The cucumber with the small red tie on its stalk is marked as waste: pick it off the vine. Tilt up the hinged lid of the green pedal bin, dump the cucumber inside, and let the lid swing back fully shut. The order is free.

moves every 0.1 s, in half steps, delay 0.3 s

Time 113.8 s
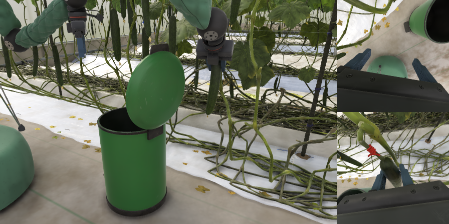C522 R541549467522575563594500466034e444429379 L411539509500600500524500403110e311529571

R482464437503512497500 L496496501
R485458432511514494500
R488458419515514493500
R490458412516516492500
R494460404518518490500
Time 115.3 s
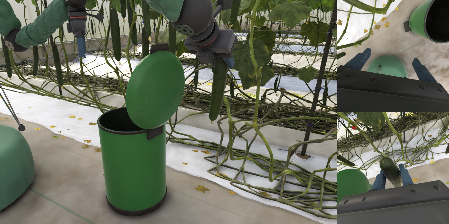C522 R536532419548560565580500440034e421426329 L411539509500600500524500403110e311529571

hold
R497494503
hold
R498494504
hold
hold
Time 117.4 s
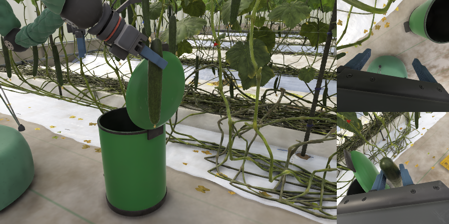C522 R488528402574560529536501407034e392419301 L411539509500600500524500403110e311529571

R396496503498530507500
R405500532496524511500
R438506569496512514500
R470512599496500517500e582524562
R500514614496488517500e592520574
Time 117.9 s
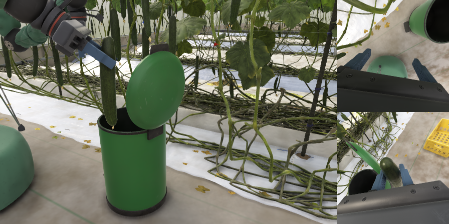C522 R462528399577564507509500400034e386421297 L411539509500600500524500403110e311529571

R516512617497482515500e590514579 L498498501
R522512612498482517500e583512579
R527510612498480517500e582504581
R526510613497480515500e581502586
R527512612497480515500
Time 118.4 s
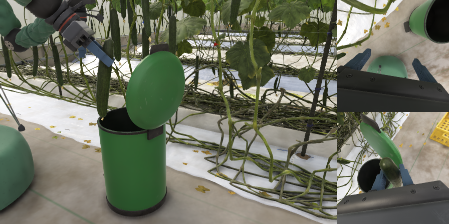C522 R461532426566574510517498402034e406426314 L411539509500600500524500403110e311529571

R525522606496482517500
R526538598497482518500e566510596
R526560582497486515500e559518597
R525578559497490515500e546530591
R519594536496496514500e533540579
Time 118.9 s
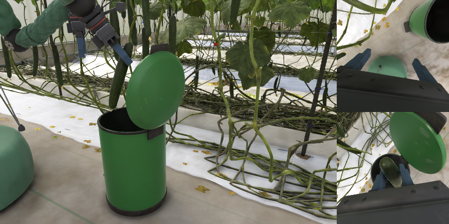C522 R468538453552584518534499406034e425428336 L411539509500600500524500403110e311529571

R518600522495498512500e524548571
R516606516496500511500e519554570
R515606511495500509500e513556567
R512606508496500508500e508558563
R509606508498500507500e504566564
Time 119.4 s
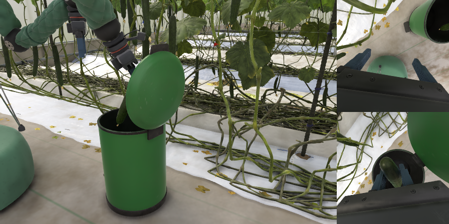C522 R474563463540590517538501407034e433437355 L411539509500600500524500403110e311529571

R507606505498500504500e498568561
R503602503497500503500e493568558
R500598500e489568553
R501596502498500501500e486568555
R501598502e483568558
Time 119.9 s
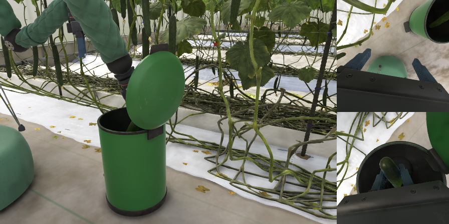C522 R477592465536592515538500407034e434453369 L411539509500600500524500403110e311529571

R501592502500500503500e483566561
R500588500e480564558
R500584500e479562559
R500564500e482550554
R498546501498500501527e484536544
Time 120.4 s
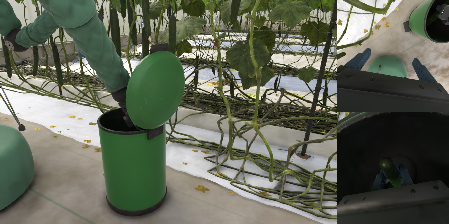C522 R478618465534593515538501408034e429469382 L411539509500600500524500403110e311529571

R500522500e492522528
R498504501e498510517
Re500502510
hold
hold
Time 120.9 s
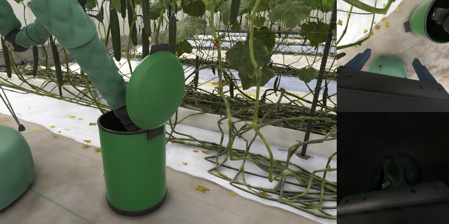C522 R478629466533593514538501408061e426477389 L411539509500600500524500403110e311529571

hold
hold
hold
R500498497
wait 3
R497476500500498500500
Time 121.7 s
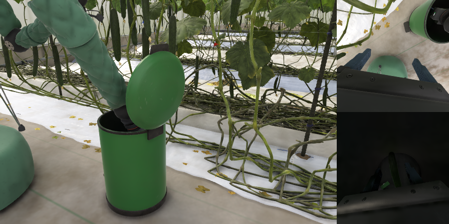C522 R478629465533593514538501407061e426477389 L411539509500600500524500403110e311529571

R494454499500494500500
R493424498499492498500e523450468
R489406499500488500500e531432462
R490388498500486500500e533420455
R487386497500486500500e528418456
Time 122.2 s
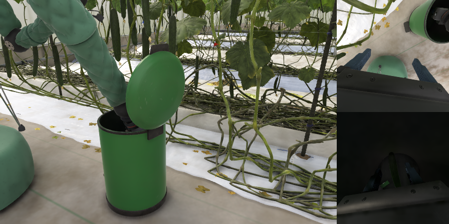C522 R478623465533593515540500408061e429471384 L411539509500600500524500403110e311529571

R487382497498486501500e527414460
R483386498498484501497
R464394501498476501500e505442447
R444410504498470501497
R427440508498466501500
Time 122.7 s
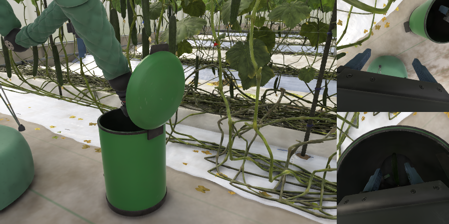C522 R475595465531593518551500414061e435449370 L411539509500600500524500403110e311529571

R413468514500464500497
R402490513498462501500
R405498513498464501497e491514489
R409500515498464501500e492518494
R413508514498466501492e497514503
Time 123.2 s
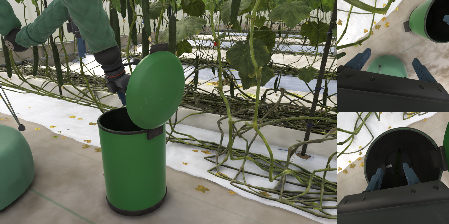C522 R458579466525593526573499432053e434441361 L411539509500600500524500403110e311529571

R440526521500474500500e506518529
R463550525500484500494e506532545
R486562524500492500500
R501556520500498500486
R506546516
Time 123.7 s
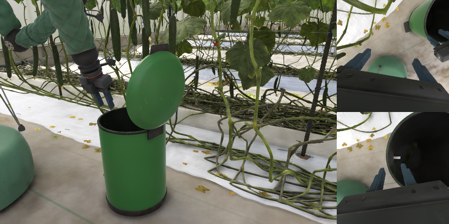C522 R438583471516594531589499454036e434447363 L411539509500600500524500403110e311529571

R505534512500500500500
R502518506
hold
hold
R500496500500500500478
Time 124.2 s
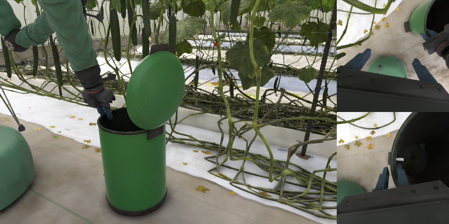C522 R438596475515594531590500456022e433455370 L411539509500600500524500403110e311529571

hold
hold
hold
hold
hold
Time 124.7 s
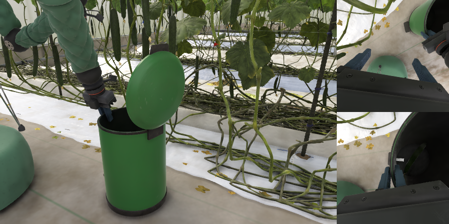C522 R439596475516594531590499456007e433455369 L411539509500600500524500403110e311529571

hold
hold
R494490505500498503500
R495482504500502503500
R494472505501504502500
R492464506501502502500
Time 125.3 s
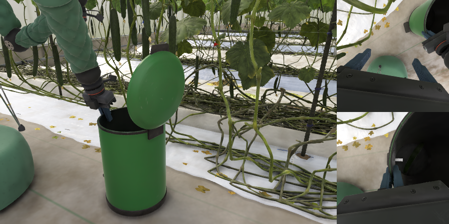C522 R439596474517594530589498454006e432456368 L411539509500600500524500403110e311529571

R489462509
R488464510e506488501
R485472510
R482476510
R478466508
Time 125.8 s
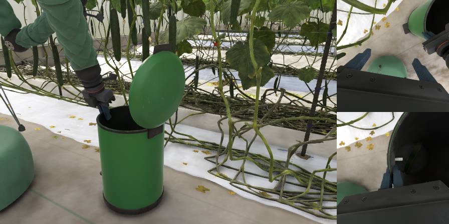C522 R437594475514594530588502452006e433454368 L411539509500600500524500403110e311529571

R476466509
R479476509
R484490508
R487498506
R488500505
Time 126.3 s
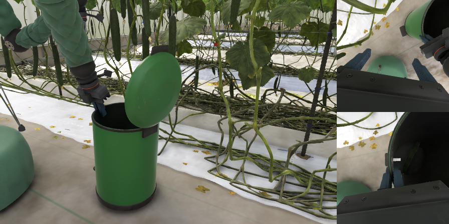C522 R432591477514594530588502452007e432455367 L411539509500600500524500403110e311529571

R491506502498500494500e497520518
R497506500e497520518
R503504497e497518515
R506504495e497514513
Re499512511
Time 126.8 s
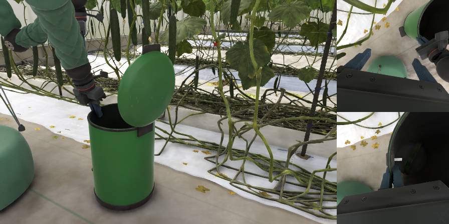C522 R428594479515594531588502452005e431458368 L411539509500600500524500403110e311529571

hold
hold
hold
R497494500
R491508502499500496526
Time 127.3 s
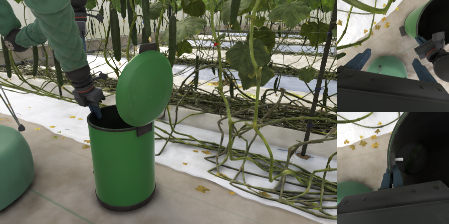C522 R428595478515594531588501452005e430459368 L411539509500600500524500403110e311529571

R491506502
hold
hold
R497496500500500500506
R493482495
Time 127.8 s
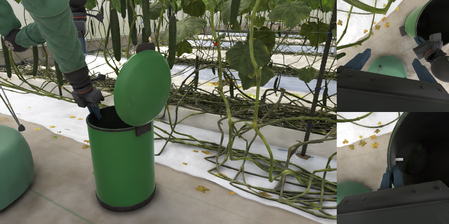C522 R427596479517594530588500452028e429461368 L411539509500600500524500403110e311529571

R493462488499500498507
R492436478e507460468
R493414469503502497503e505446449
R504404461509502495500
R518404452512504493500
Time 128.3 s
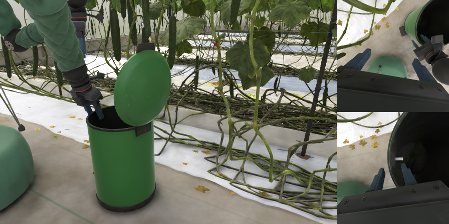C522 R426592477517594530588499452044e430457364 L411539509500600500524500403110e311529571

R529404447518506490500
R534408446521506488500e456456396
R540408444521506488500
R539408447521506488500
R539408447520506486500
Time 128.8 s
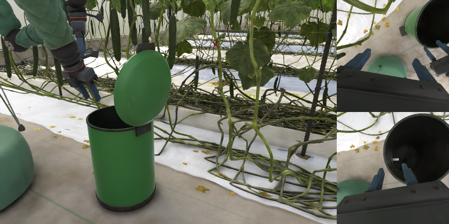C522 R430568466524589539586499449047e422444340 L411539509500600500524500403110e311529571

R538410445520506486500e436462413
R541408446523506487500e434460417
R544408446523506487500e431464422
R545410445524508485500e426472426
R551414448524508485503e431478438
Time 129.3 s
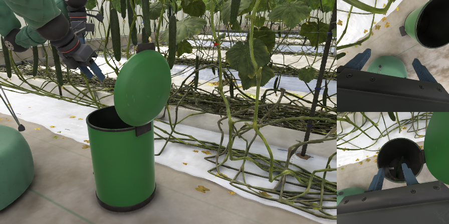C522 R440545452536577552583499444047e406434316 L411539509500600500524500403110e311529571

R559420449524508485500
R569426451526506484500
R575438456526506484500e448510468
R576450461524508485500e461520481
R567466474520506486500e474534493
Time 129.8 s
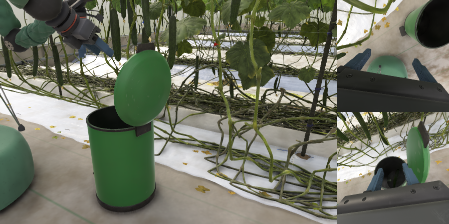C522 R454524438548560564579502439050e388428299 L411539509500600500524500403110e311529571

R547482485514504491500
R525490493508502494500
R507492499503502497500
hold
hold
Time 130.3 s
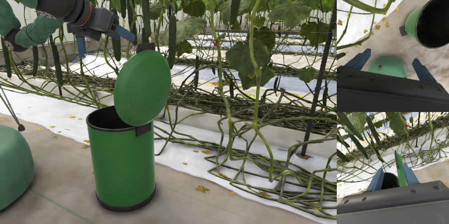C522 R470515430557543570577504436050e380433296 L411539509500600500524500403110e311529571

R498498501
hold
hold
hold
R498496504
hold
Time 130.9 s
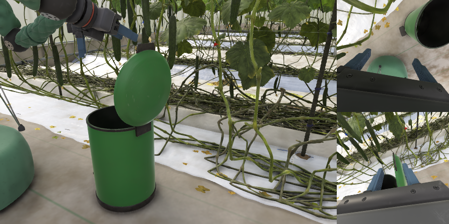C522 R471515430557542570576504435050e380434296 L411539509500600500524500403110e311529571

R498498501
hold
R504500505500500500495
R512506511500502500500
R522514523500504500492
R529522533501504502492
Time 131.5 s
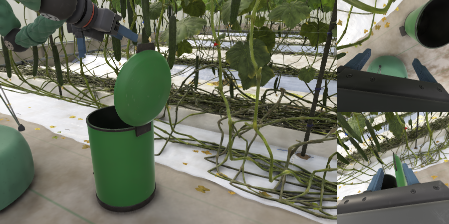C522 R471515431557542570576504435050e381434297 L411539509500600500524500403110e311529571

R532524539501502502493
R532522536
R525514531500500500492
R520510528
R512506518499502498495
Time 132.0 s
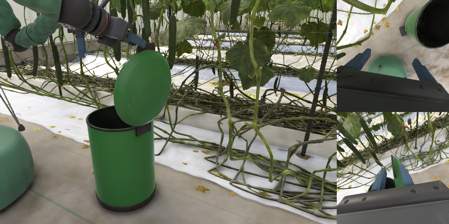C522 R479521438558542569575505434035e388441303 L411539509500600500524500403110e311529571

hold
hold
hold
R498496501500500500492
hold
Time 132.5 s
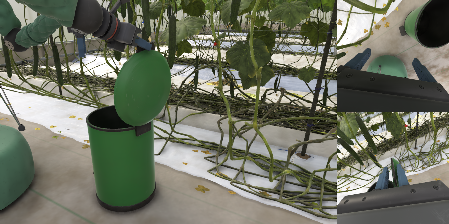C522 R482523442559542569574505433022e392444307 L411539509500600500524500403110e311529571

R498496501500500500494
hold
R498500501500500500497
R500500500
R500500500
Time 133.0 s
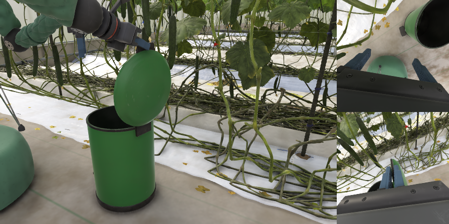C522 R482523442559542569575505434006e392444307 L411539509500600500524500403110e311529571

R500500500500502500497
R489500509496502495500
R475498520490504488500e517496512
R458500537482504481500e524502519
R445504550478504477500e526514525
